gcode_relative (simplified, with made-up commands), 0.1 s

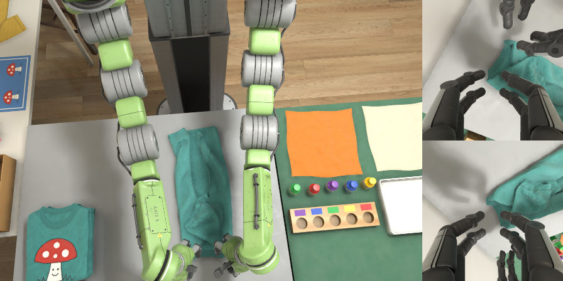R 657 -64 114, -1 21 -98, -89 44 10, 27, tips 19 -21 146, 18 21 147, -18 21 147, -18 -21 147. L 654 50 114, 0 -26 -97, -87 -48 12, 27, tips 18 21 147, 18 -21 147, -18 -21 147, -18 21 147. Base. Camera 640 1 1179, -32 3 -95, 10 100 0

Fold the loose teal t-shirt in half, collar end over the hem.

T1 G91 G1 X0.2 Y0.3 Z-9.2 A0.0 B0.0 C0.0 S26.4
T2 G91 G1 X0.1 Y0.0 Z-8.6 A0.0 B0.0 C0.0 S26.3
